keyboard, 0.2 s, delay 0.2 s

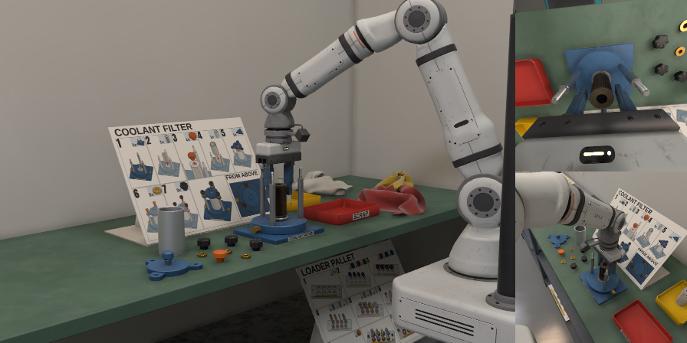R 49 297 1552, 0 100 -1, -73 0 -68, 51. Camera 401, 0 16 99, 100 1 0

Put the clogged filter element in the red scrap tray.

> r5 x18
